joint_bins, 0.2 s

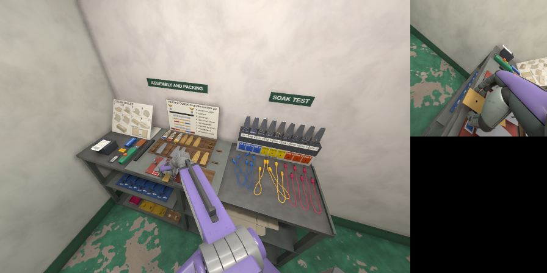R joints 18 80 12 36 -59 -64, 599 -70 841, 2 4 -100, 84 54 4, 46, tips 15 17 121, 24 78 123, 7 78 123, -9 31 78, -18 32 70. Torso joints 624. Base. Camera 20 114 1616, 59 -52 -62, -66 -75 0

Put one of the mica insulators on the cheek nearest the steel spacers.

128 129 131 125 127 128 126 128 128 128 128 128 128 128 128 128 128 128 128 128 128 128 128 128 128 128
